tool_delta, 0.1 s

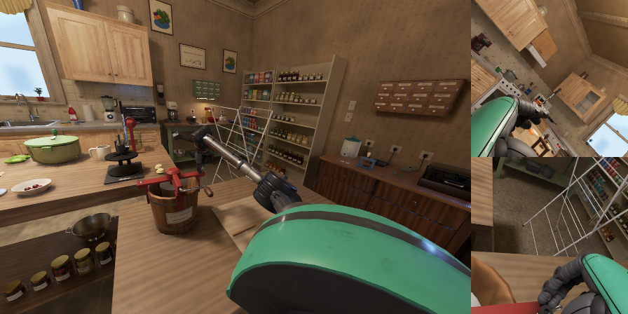R -147 329 686, -10 99 2, 5 -1 100, 13, tips 15 31 123, 23 59 124, 6 61 125, -10 40 60, -21 39 54. L -561 141 -64, -45 -9 89, 85 25 46, 96, tips 15 12 123, 21 -106 124, 4 -106 125, -13 -107 122, -28 -104 102. Base. Head -60 18. Camera 1385, 2 35 94, 100 -7 0

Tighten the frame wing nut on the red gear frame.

R498501501491517555487t501506499i500500500m499496499r500500499l500501499 L500501500 B500500500 E501500
